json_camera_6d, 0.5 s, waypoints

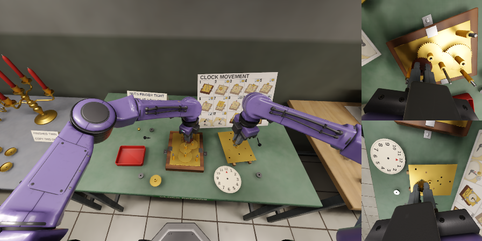R 249 84 647, 0 64 77, -28 -73 62, 11. L 38 84 740, 0 64 76, -55 64 -54, 12. Base. Head 0 50. Camera 697, 0 -64 -77
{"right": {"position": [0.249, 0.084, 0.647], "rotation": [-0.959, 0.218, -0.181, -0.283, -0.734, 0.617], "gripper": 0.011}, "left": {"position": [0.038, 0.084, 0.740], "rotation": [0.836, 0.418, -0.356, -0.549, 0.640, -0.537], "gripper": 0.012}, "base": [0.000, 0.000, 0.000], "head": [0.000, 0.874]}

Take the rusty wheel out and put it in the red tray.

{"right": {"position": [0.249, 0.084, 0.647], "rotation": [-0.959, 0.218, -0.181, -0.283, -0.734, 0.617], "gripper": 0.000}, "left": {"position": [0.039, 0.054, 0.704], "rotation": [0.835, 0.419, -0.356, -0.550, 0.640, -0.537], "gripper": 0.000}, "base": [0.000, 0.000, 0.000], "head": [0.000, 0.873]}
